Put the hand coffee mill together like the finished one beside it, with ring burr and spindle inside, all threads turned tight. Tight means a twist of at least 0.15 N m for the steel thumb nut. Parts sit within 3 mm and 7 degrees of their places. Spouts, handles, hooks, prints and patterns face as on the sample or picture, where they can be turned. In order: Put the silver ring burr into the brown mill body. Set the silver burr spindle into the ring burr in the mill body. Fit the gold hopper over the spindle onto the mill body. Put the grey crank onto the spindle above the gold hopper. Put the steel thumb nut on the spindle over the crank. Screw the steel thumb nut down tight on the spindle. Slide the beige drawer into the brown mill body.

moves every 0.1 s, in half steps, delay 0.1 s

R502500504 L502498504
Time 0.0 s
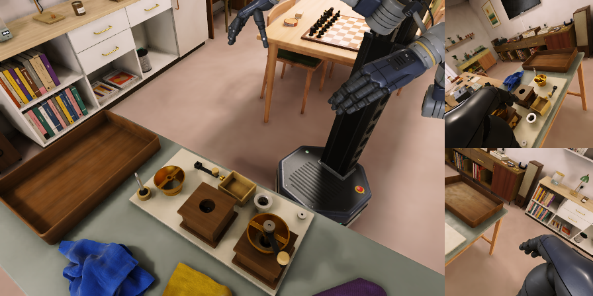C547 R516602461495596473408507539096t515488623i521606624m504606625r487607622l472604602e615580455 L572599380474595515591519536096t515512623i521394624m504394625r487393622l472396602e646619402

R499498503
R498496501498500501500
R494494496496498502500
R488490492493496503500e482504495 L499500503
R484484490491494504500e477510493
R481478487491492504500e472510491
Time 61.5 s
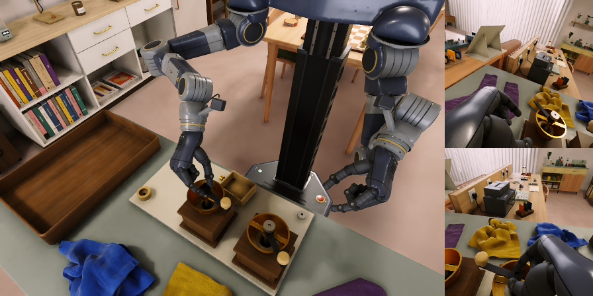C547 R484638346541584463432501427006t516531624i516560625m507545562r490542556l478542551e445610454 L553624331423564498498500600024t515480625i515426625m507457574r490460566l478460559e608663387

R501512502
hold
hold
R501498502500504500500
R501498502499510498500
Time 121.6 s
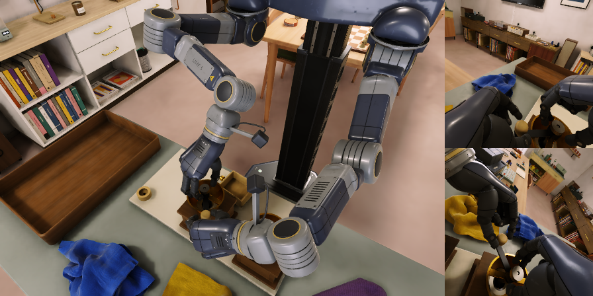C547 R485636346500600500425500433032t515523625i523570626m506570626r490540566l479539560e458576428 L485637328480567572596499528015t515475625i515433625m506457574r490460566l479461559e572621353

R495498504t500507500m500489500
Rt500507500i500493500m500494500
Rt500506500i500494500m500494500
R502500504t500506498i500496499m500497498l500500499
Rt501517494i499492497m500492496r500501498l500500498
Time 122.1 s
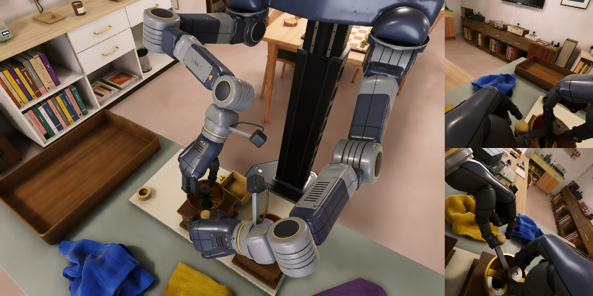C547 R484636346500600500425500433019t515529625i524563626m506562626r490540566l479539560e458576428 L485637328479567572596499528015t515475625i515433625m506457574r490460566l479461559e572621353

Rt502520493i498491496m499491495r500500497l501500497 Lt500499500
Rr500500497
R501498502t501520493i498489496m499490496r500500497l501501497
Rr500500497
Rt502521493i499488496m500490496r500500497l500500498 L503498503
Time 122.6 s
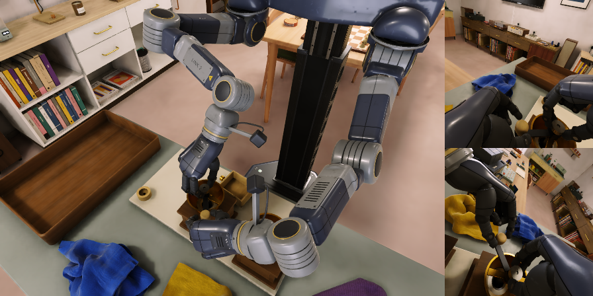C547 R484636347500600500425500433016t515531624i524563625m505561625r490540561l479540555e458576428 L485637328479567572596499528014t515474625i515433625m506457574r490460566l479461559e572621353

Rr500500497l500500498 L508498503498494501500
Rt502522492i498487496m500490496l500500498 L512500503500486500500
Rm500490496r500501497l500501498 L518500505500478500500
Rt502523492l500501498 L521498508500474500500
Rm500489496 L522498510500472500500
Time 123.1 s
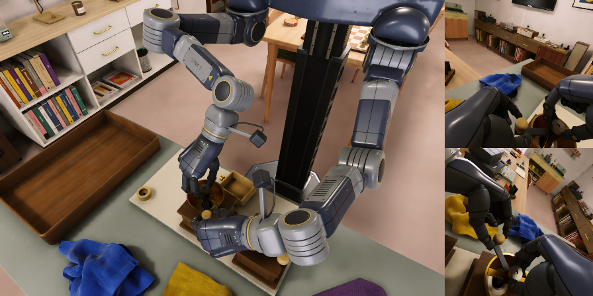C547 R484636347500600500425500433016t515531624i524563625m506561625r491541558l479540553e458576428 L487637328471567568592500540014t515474625i515433625m506457574r490460566l479461559e577628354

Rt503524491i497487495m500489495r499501499l500501499 L522498510500472500500e541544516
Rt505526490i497486495m500488494 L520498510500472500500
Rt506528489i497486495m499486494r499501499l500501499 L520498510500472500500
Rr500502499 L521500512500472500500
Rt508528489 L519500513500474500500
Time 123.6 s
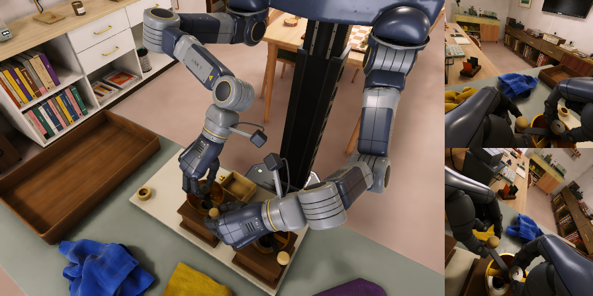C547 R484636346500600500426500433015t511531624i524561625m506561625r490542556l478542551e458576428 L492637330454567558578499563015t515474625i515431626m506457574r490460566l479461559e588641360

L515498513500478500500
Rt511528489 L512498512500482500500
Li501504499
Rt513528489
Li501505499
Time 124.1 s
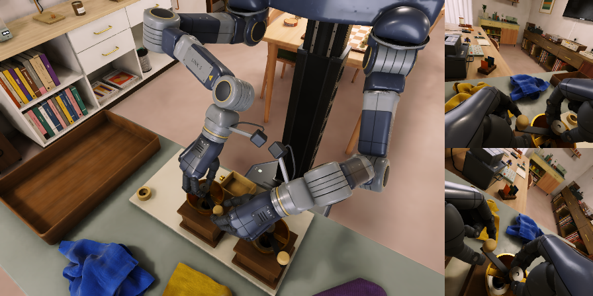C547 R484636347500600500426500433015t509531624i524560625m505561625r490543556l478542551e458576428 L495637331445567550567500574016t515474625i515430626m506457574r490460566l479461559e592648365

Li500505499
Rt514525490i498489496m500488494 Li500506499
R499498503498498501500t515522492i498491497m500489495 L498500501500508500500
R499498503498494501500t515520494m500490496 L494500496500514500500i500507499
R500498504500490500500t513519494i497492497m500492496 L489498494500522500500
R500498504500486500500t511518495i497492497m500493497 L484498494500526500500
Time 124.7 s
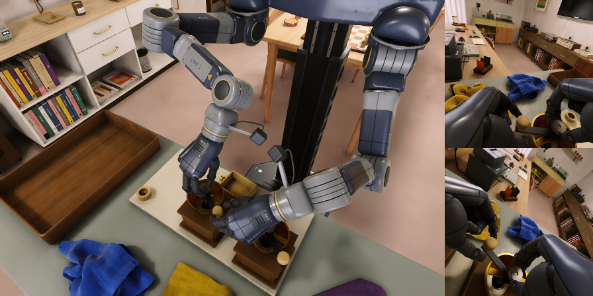C547 R484636347500600500428500430016t513530624i524561625m505560625r490543556l478542551e457576429 L494637331448567553572500570015t515474625i515431626m506457574r490460566l479461559e591647364

R500498504500486500500t510517495m501494498 L481498493500528500500i501506499
R500498504500486500500t508516495i498492497m501495498 L481498493500528500500
R500498504500488500500 L485498496500524500500i500504499
R502498504499490498500t504515495m500496498 L488496499498518501500
Rt503515496 L495496503498510501500
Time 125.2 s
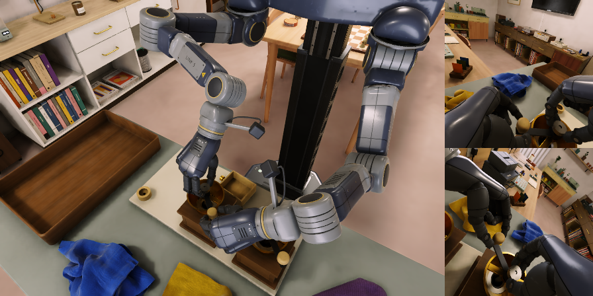C547 R484636347500600500439500421016t519530624i524563625m506559625r490543556l478542551e454577433 L489637329463567565587499550013t515474625i515435625m506457574r490460566l479461559e583636357

Rt501514496 L501498502500504500500i500501500
Li499500500
L501498502i500499500
Rt501511497i499493498m500498499
R502496504t500504499i500498499m500499499 Li500498500
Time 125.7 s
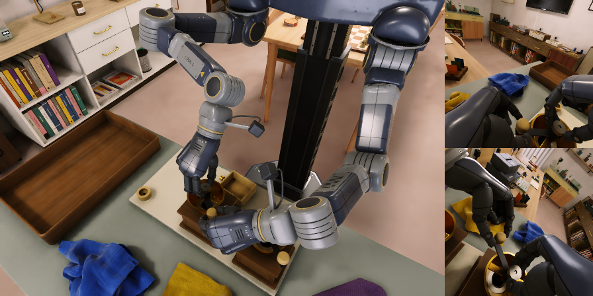C547 R484636347501600500439500421017t519530624i524564625m506559625r490543556l478542551e454577433 L489637329464567565588499548013t515474625i515434625m506457574r490460566l479461559e583635356

Rt500499500i500501500m500501500
R501496502t500498500i500502500m500502500
R501494502t500497500i499503500m500503500 L503496501
R501484502t500496500i500504500m500504500 L504488498
R502474504500498500500t498494500i500506500m500509500r500498504l500499504 L506476495
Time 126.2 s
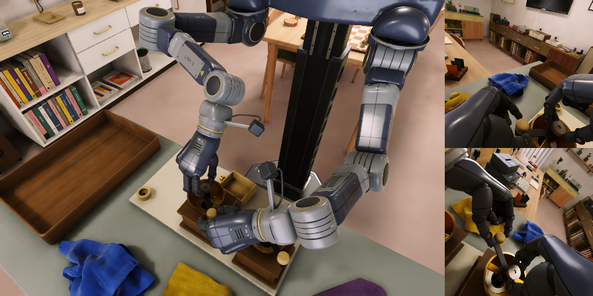C547 R484636348501600500439500421023t519527624i524567625m506563625r490543556l478542551e454577434 L489637329464567565587499548014t515474625i515433625m506457574r490460566l479461559e583635356

R503460507499492503500t497495500i500504500l500499503e499480512 L512460488500498500500
R504454514497484503500t497497500i500502500r500498506l501498505e493476523 L519450484500494500500
R510468526496474502500t498499500l500500503e484486536 L537452489500484500500
R513490538496466502500m500501501r500500504l500500503 L556462496500474500500
R515508542495462503500r500500502l500500502 L567476502501466502500
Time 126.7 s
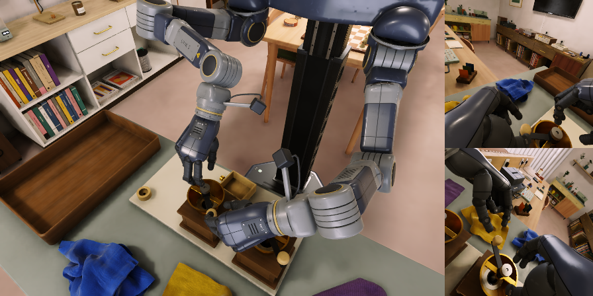C547 R485627351499600498452498412035t516522625i524572626m506571625r490541562l478540556e452572439 L495626325459567562583499556014t515474625i515433625m506457574r490460566l479461559e585632354

R515516542495462503500r500500502 L573484506501464502500e559548523
R514520540495462503500r500500502l500500501 L575490509501466502500
R513524538496462500500l500500501 L574494512501466502500
R511526537496462500500e480530551 L572496513500466500500
R511526537494462501500e482530552 L573496515500466500500
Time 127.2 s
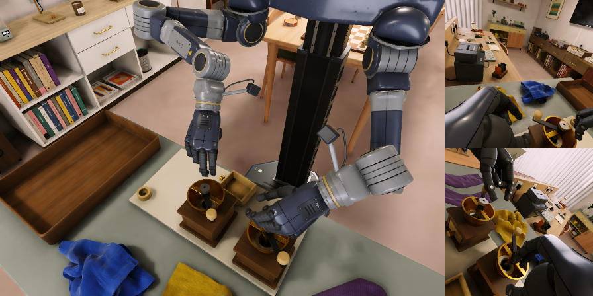C547 R489632362499600493486492401035t515522625i524572626m506572626r490541566l478540558e445578453 L514623326439566545559500580014t515474625i515433625m506457574r490460566l479461559e600645361

R511528537494462501500e487532548 L573498515501466502500
R512530534495462498500l501499501 L573500515501466502500
R510532531495464498500 L573500515500466500500
R510534531496464500500 L573500515500466500500
R507536530496462500500 L573502515500466500500
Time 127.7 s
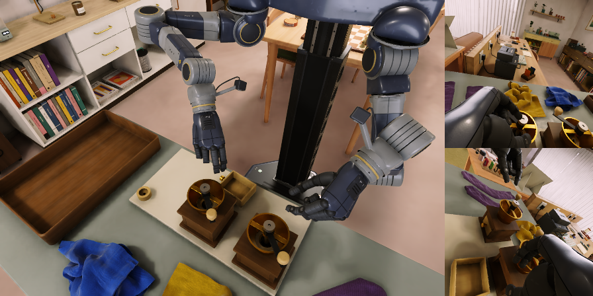C547 R492641371503599487525487404035t515522625i524572626m506572626r490541566l479539559e441590469 L536623329426565520526501597014t515474625i515433625m506457574r490460566l479461559e609657375

R506536528495462498500 L571502515500466500500
R507536525495462498500 L565502516500470500500
R506538523495462498500 L557504513500474500500
R505542520495460498500e508564516 L541504507500482500500
R505542515495462498500e510560507 L525502506502488499500
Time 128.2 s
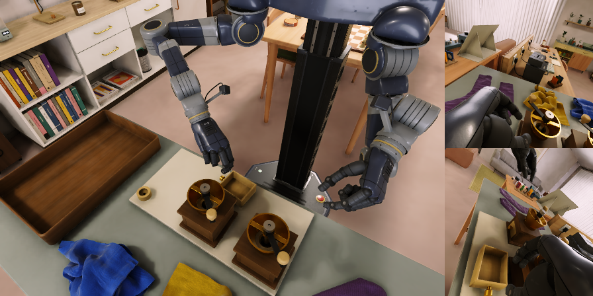C547 R494652377511598485556481420035t515522625i524572626m506572626r490541566l479539559e442605476 L552624331423564499500501600014t515474625i515433625m506457574r490460566l479461559e611662386

R503540512497464497500e512556497 L512500503
R502536508497468497500e512548492
R503524505497476499500
R502516504498484501500
hold
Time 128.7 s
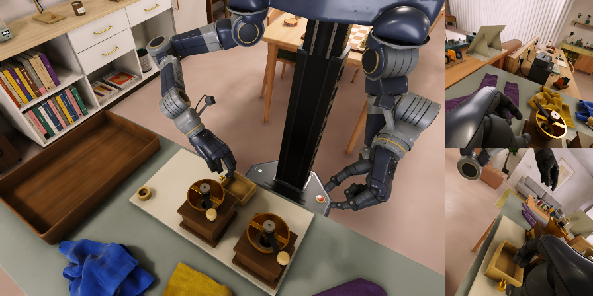C547 R494660379517597485574478436035t515522625i524572626m506572626r490541566l479539559e444615476 L553624331424564498497500600014t515474625i515433625m506457574r490460566l479461559e611662386

hold
R501498502500500500500
hold
R501500502
R503508501
R503518501
R501530502499500498500
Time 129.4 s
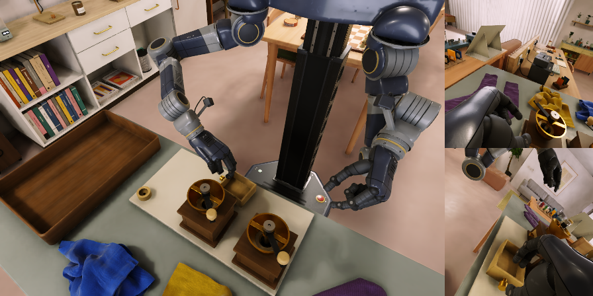C547 R495662379517597485575478438035t515522625i524572626m506572626r490541566l479539559e445618475 L553624331424564498497500600014t515474625i515433625m506457574r490460566l479461559e611662386

R501536502
R501532502
R501522502
R501510502
Re497492497
